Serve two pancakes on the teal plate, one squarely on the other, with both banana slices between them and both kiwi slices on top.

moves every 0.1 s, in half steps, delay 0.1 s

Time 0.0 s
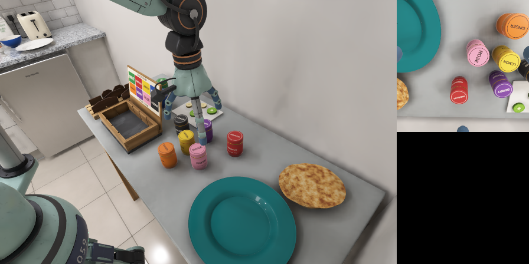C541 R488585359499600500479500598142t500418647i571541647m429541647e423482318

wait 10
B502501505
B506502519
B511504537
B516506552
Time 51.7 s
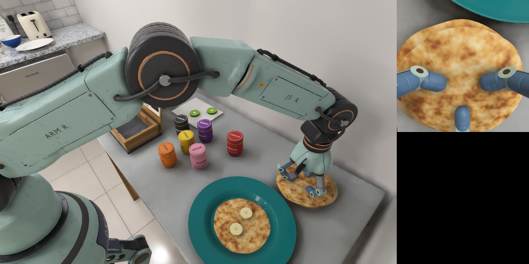C541 R559634340500600500475500597040t500472632i525514632m476513632e483533326

R500502500i500499501
hold
hold
R500502500500492500500m501501501
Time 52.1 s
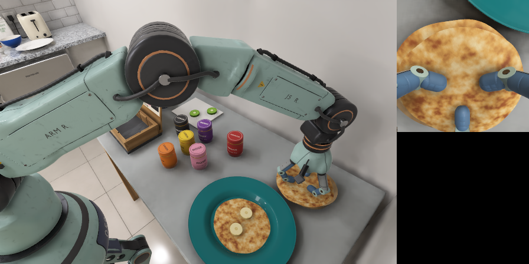C541 R559634340500600500463500593040t500472633i524514633m476513633e483533326

R500502500500480500500m501502501
R497502500500474500500
R497502500499470499500
R497500500499470499500
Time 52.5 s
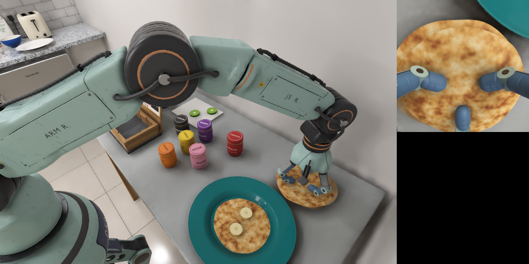C541 R559634340500600500449500586040t500472633i524514633m476514633e483532326

R499500501500470500500m500501500
R499502501500476500500
R500502500i501500500m499501500
hold
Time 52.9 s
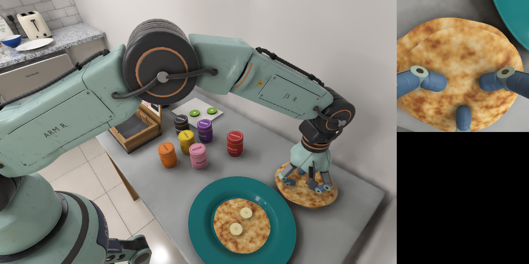C541 R559634340500600500433500574040t500472633i524514633m476514633e482532326

hold
R500488503497502500500
R497478508496504499500i501500501
R494480517487508496500i500501500m500499500
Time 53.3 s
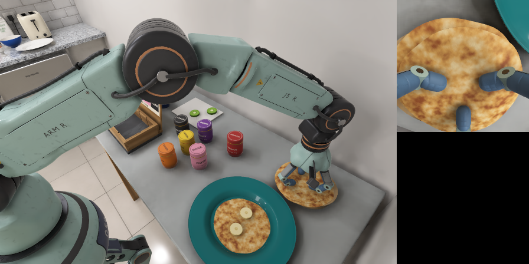C541 R559633340500600499434501575040t500472633i525513633m476515633e482531326

R491488523477512491500
R491492528473516487500
R491494531475518486500
R490496533473518484500
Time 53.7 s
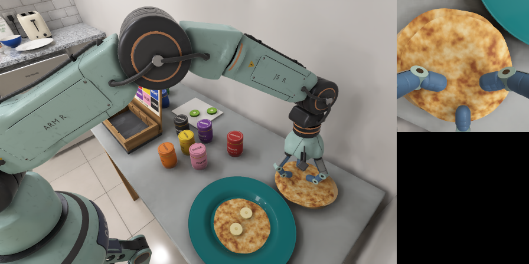C541 R557630345507598483442518580041t500472633i525514633m476514633e479528335

R490496533473518484500
R490496535472518483500
R490496533473518482500
R491496531476516482500
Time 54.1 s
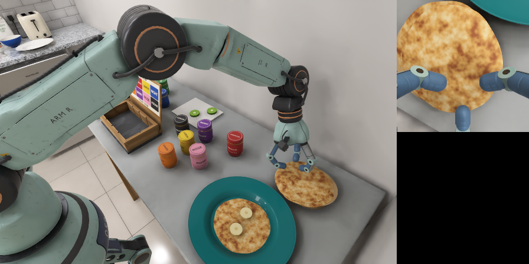C541 R555628352514591462457540581041t500472633i525514633m476514633e476531345

R491496528477514483500
R491498520483510489500
R496498513489506492500
R499500504
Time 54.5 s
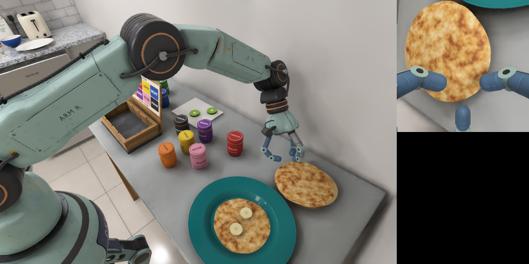C541 R554627356520583448469556577041t500472633i525514633m476514633e474535351

R500500503499502499500
hold
hold
R500512500496500493500
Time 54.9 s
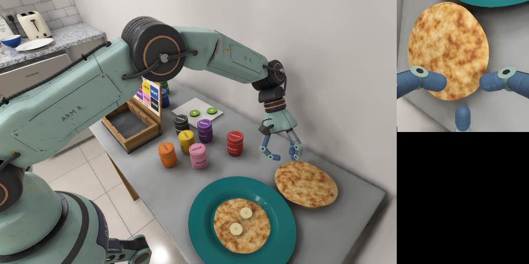C541 R554627357520582446471558577041t500472633i525514633m476514633e474536352

R499524501490500487500
R499532501489500486500
R499536499490500487500
R500534497493500490500
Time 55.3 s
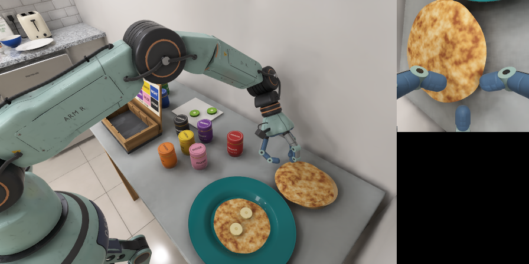C541 R554632356527576441476565573041t500472633i525514633m476514633e474540355

R501530496496500493500
R504518490
R506506486499500499500
R503494489500500500500
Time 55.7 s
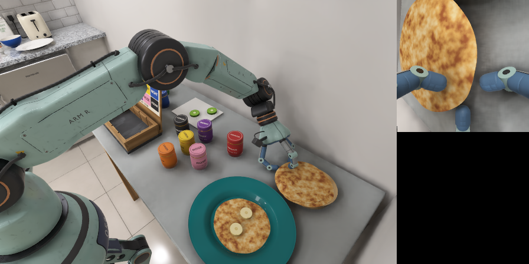C541 R554637355530573439479568571041t500472633i525514633m476514633e475543355

R500488497501500504500
R500484500504500507500
R501484499506500508500
R503482497507500510500
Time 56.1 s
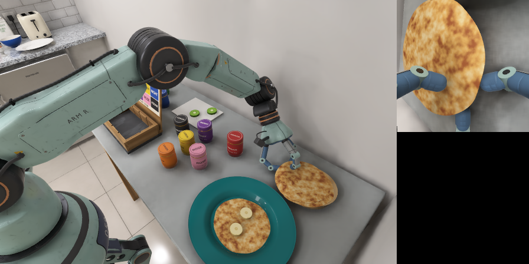C541 R554635354528575440478566572041t500472633i525514633m476514633e475541354

R503484494508500511500
R503488494508500511500
R503490494508498508500
R501494496506498506500
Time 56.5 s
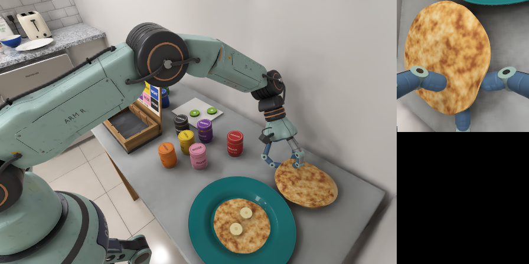C541 R555632353522580444473560575041t500472633i525514633m476514633e476539351

hold
hold
hold
Rt500505500i496497500m505497500
hold
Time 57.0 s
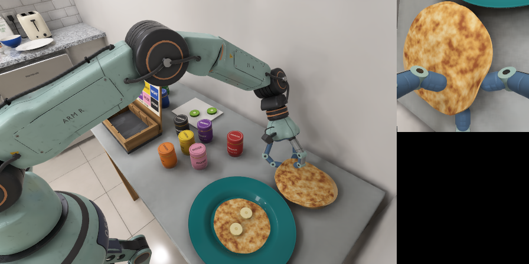C541 R555631353521582447470557576040t500472633i525514633m476514633e476537350

Rt500505500i496497500
Rt500503500i495498500m505497500
Rt500503500i495498500m505497500
Ri495498500m505497500
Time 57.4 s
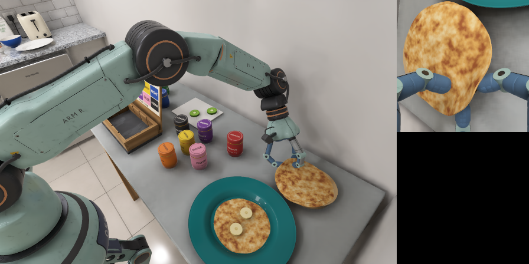C541 R555631353521582447470557576029t500477633i520511633m481511633e476537350

Rt500503500i495497500m505497500
Rt500504500i496497500m505497500
Rt500504500i496497500m505497500
Rt500504500i495497500m505497500
